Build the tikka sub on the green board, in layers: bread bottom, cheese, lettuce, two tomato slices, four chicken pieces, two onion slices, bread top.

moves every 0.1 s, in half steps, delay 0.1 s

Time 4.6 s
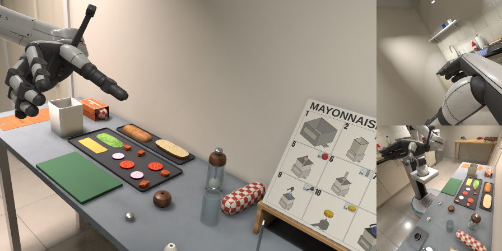C523 R453548389571527435440474424136t521485675i530648677m506649678r482650673l460647646e334515420

hold
B500496500
B501486500
B501472500
B501458500
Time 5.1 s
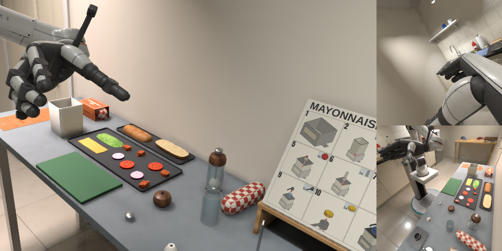C523 R455548387571527435440474424136t521484675i530648677m506649678r482650673l460647646e335515418

B502448501
B502444501
B502441500
B502442500
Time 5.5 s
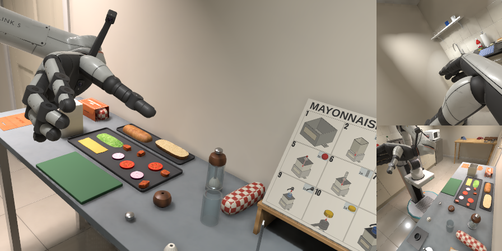C523 R470548368571527435440474424136t521484675i530648677m506649678r482650673l460647646e348515401

B502446501
B502454501
R496498502 B501465500
B501479500
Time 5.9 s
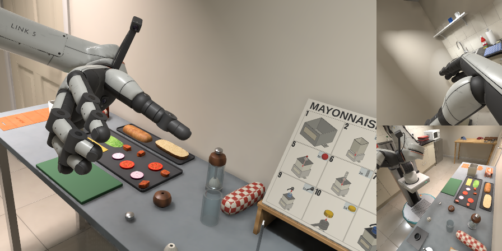C523 R484548350571527435441474424136t521484675i530648677m506649678r482650673l460647646e363515382

hold
hold
hold
hold
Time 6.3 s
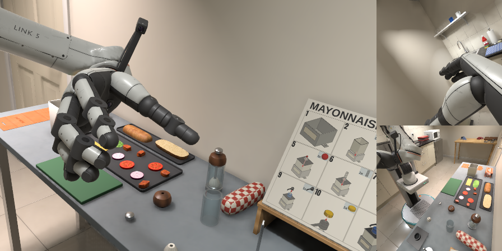C523 R485548348571527435441474424136t521484675i530648677m506649678r482650673l460647646e366515378

hold
hold
hold
hold
R500504500
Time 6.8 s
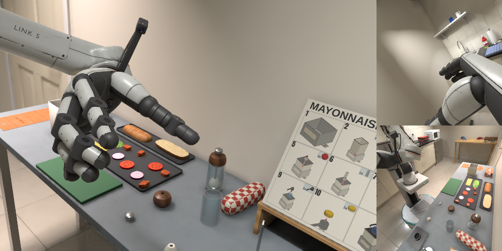C523 R486548348571527435440474424136t521484675i530648677m506649678r482650673l460647646e366515378

R500518500e500518500
R498534500e500536500
R498548500e500544500
R500550498e502542500
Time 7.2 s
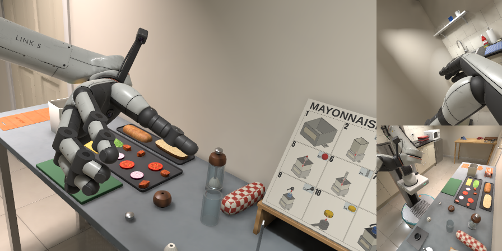C523 R486554348571527435440474424136t521484675i530648677m506649678r482650673l460647646e366519378

R500544498e502540500
R500538500e500540500
R498536500e498540500
R498528500e496540498
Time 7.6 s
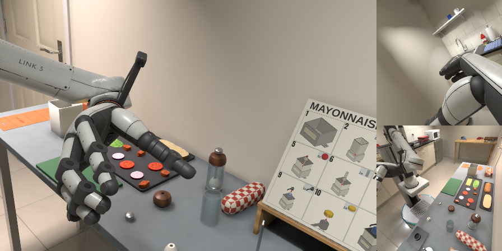C523 R486564348571527435440474424136t521484675i530648677m506649678r482650673l460647646e367528378

R500512500e496526498
hold
hold
hold
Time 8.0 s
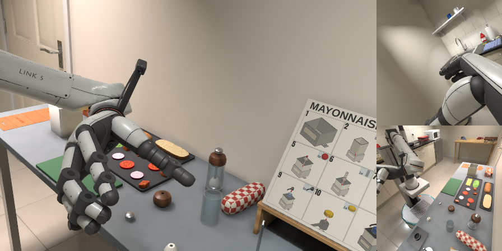C523 R486566348571527435440474424136t521484675i530648677m506649678r482650673l460647646e366533378

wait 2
Ri499500500m500493500r500499500
Ri496500500m500459494r500474501l501492504
Ri494500500m501425465r501432485l504456508
Ri493500499m503431440r503415443l509417484
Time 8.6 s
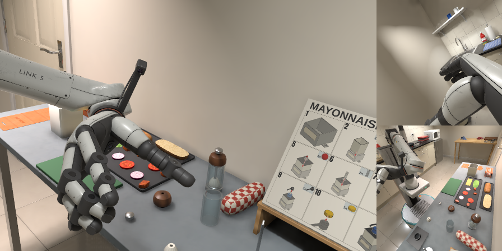C523 R486566348571527435441474424134t521485675i528648677m506632677r482641674l460645647e366533378

Rm504463441r503445429l509423442
Rm502490466r502482446l506463435
Rl501495465
Rr500500493l499504490
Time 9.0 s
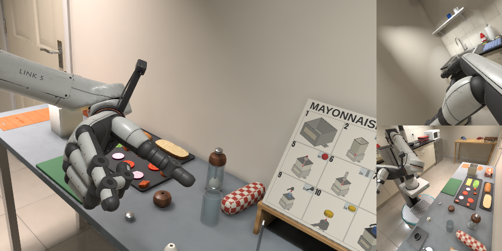C523 R486566348571527435440474424097t521484675i521643678m509563609r485557602l470553598e366533378

R498500502500500502500t500502500i500499500r500500497l500501495
R498504524500492516500t500507501i500494500
R498510550500484532500t500512501i500492500
R496516572498476546500t500515501i500492499
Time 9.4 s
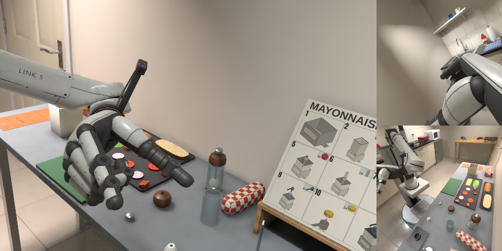C523 R486567350571530437444471422092t522488676i521639679m509562606r486557594l469555585e365533378

R498520586498472554500t500513500i500491499
R497520590498470556500t500512500i500489500
R499522594496466558500t500511500i500489500
R501522594496464556500t500509500i500492500m500500498r500501499l501500499
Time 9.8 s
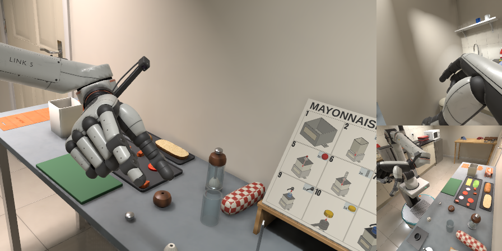C523 R485573369566556449474454415067t522506677i522626678m509562606r486557594l469555585e362533376

R501524592494462554500t499500500i500499500m500500499r500501500l501500500
R501524594492458552500t499500500i500499500
R501524596492456550500t500501500i499500500m500500501
R501526598492454548500i500499500
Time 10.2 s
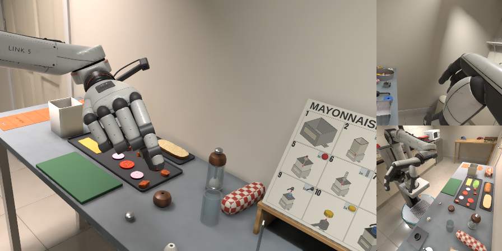C523 R485579390550578462519447417058t521511677i521620678m509562605r486557594l470555585e363533376

R501528598490452546500
R499528598488452542500
R499528602488450540500
R499528602488446538500
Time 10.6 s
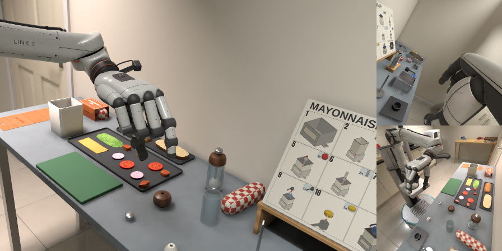C523 R484586413531589467563455437056t521513677i521619678m509562606r486557594l470555585e366533379

R499530600488444534500
R499530602488444530500
R497532606488442528500
R495530606488442526500
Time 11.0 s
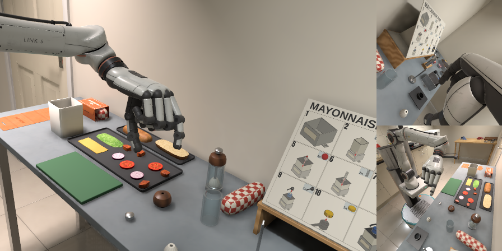C523 R483593436520592466592471474056t521513677i521619678m509562606r486557594l470555585e371534384

R495530606488440522500
R495532606488438518500
R493534608488436514500
R493534610488436510500
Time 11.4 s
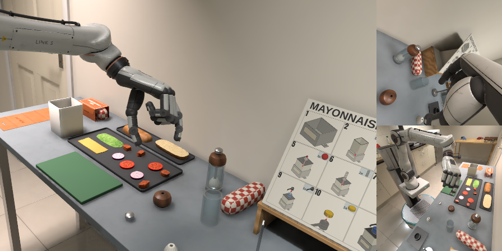C523 R483600459519591463597488519056t521513677i521619678m509562606r486557594l470555585e375535391

R493534608490436506500
R491536608492434502500
R489534610492434498500
R489536610492434494500
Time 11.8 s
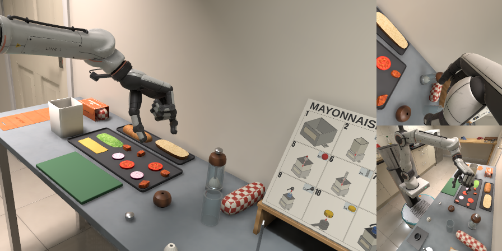C523 R482607484532588464577498564056t521513677i521619678m509562606r486557594l470555585e379537398

R489536608494436490500
R491530592498446490500
R494524574498456492500
R498514542502472496500
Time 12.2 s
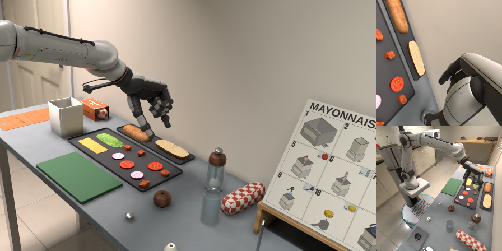C523 R481615508551583476541501591056t521513677i521619678m509562606r486557594l470555585e383540406

hold
hold
hold
hold
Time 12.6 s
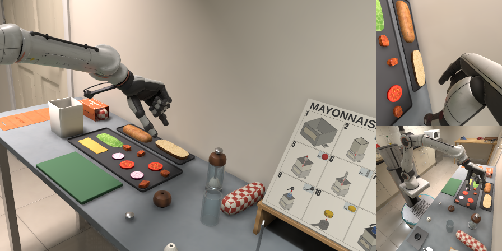C523 R481617514555582483529500596056t521513677i521619678m509562606r486557594l470555585e384540407

hold
R500498496500500500500
hold
R500496496
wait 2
R498498496
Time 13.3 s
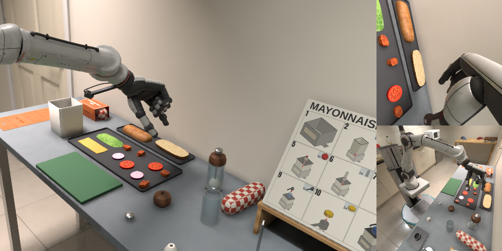C523 R481617513555582483529500596056t521513677i521619678m509562606r486557594l470555585e384540407

R502500506
R508506526
R514514550
R520522572
R524530582
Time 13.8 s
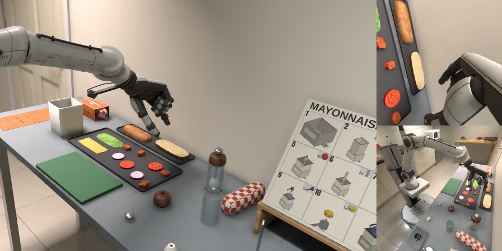C523 R483618519554582483530500596056t521513677i521619678m509562606r486557594l470555585e387543412

R526538584
R522536572
R516528556
R510518536
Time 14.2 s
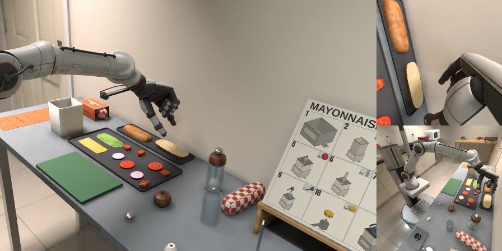C523 R488627537554582482530501595056t521513677i521619678m509562606r486557594l470555585e395555428

R504506514
hold
hold
hold
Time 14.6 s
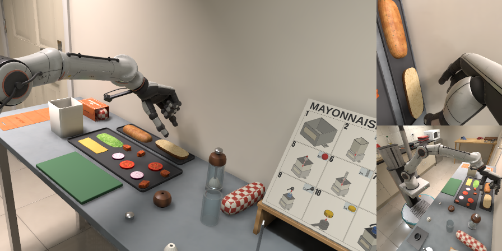C523 R489629542555582483530501596056t521513677i521619678m509562606r486557594l470555585e396559432

R504520502
R506540506502500500500
R508556508
R508558506502498498500
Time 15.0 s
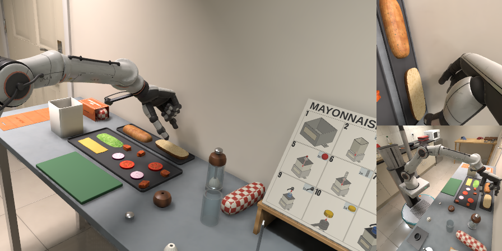C523 R490634543554582483530500596056t521513677i521619678m509562606r486557594l470555585e397561433

R504556502502498498500
R500544500
R498530498
R500518498
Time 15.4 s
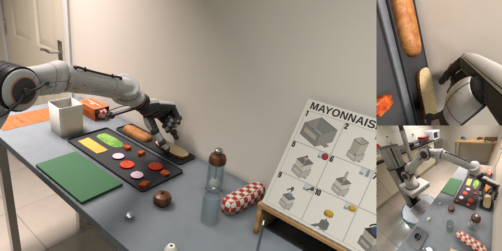C523 R491646545555582484529499596056t521513677i521619678m509562606r486557594l470555585e399564436

R500506498
hold
hold
hold
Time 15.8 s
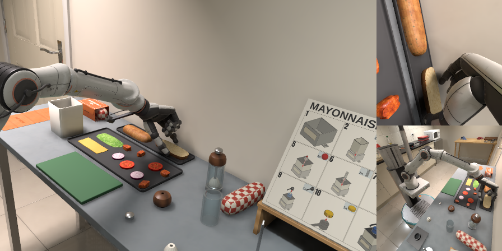C523 R491649545555582484529499596056t521513677i521619678m509562606r486557594l470555585e399565436

hold
hold
R500496498
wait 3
R498494496t500505500i500495500
R496492496t500509497
R500498496t500506498i500495499
R504506496t500503498i500495494
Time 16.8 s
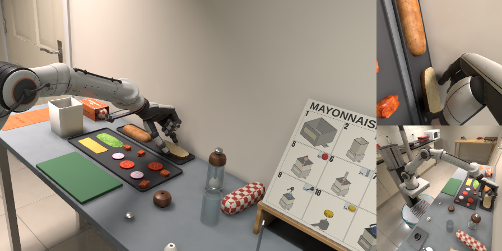C523 R491648545555582485529499596049t522519676i521615678m509562606r486557594l470555585e399564436

R504506496t500502498i500498499
R502502496t500505501i500496501m500500498r500500498l500500498
R500506496t500501498i500499497m500499500r500499500l500501500
R500514498t500500501i500498498r500499500
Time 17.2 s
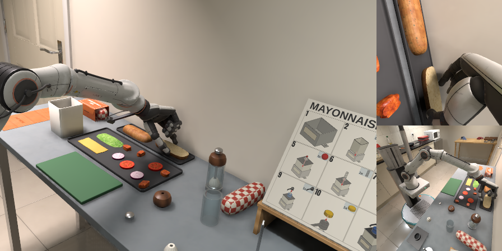C523 R491650544555582484529499596041t522524674i521610676m509562605r486557593l470555584e399565436

R498514498t500502502i500497499m500500498r500500498l501500498
R498508498t501507502i501492500m500499495r500500496l501501496
Ri501493499r500500496
Rm500500495r500500496l501501496
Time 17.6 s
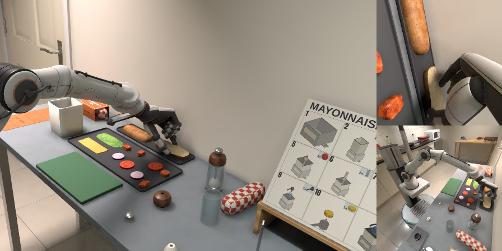C523 R491651545556582485529498596037t522526676i521607674m509561603r486557591l470556582e399565437

Rm500500495r500501496
R500504496m500500496r500501496l500501497
R502506496i500499500m500500496r500501496l500501497
R508514494m500500496r500501496l500501497
